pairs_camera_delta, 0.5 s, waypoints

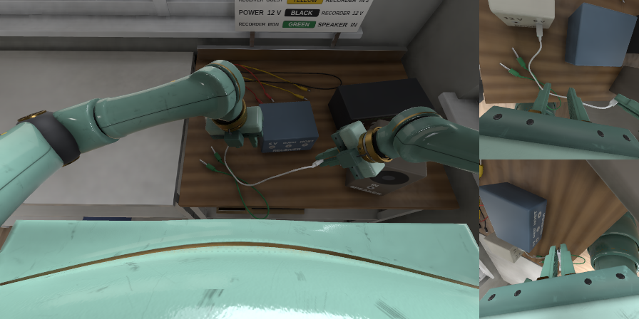R 209 0 551, -42 20 88, 51 86 6, 8. L 15 -42 544, 25 34 91, 97 -2 -26, 33. Base. Head 0 66. Camera 1408, 0 -41 -91

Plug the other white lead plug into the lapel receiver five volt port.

R: position x=+18 y=-37 z=-53 rotation rx=+19.9 ry=-16.5 rz=-12.0 grip=-8 | L: position x=+84 y=+4 z=-32 rotation rx=-3.4 ry=+19.2 rz=+5.0 | base forward=+0 left=+0 turn_left=+0.0
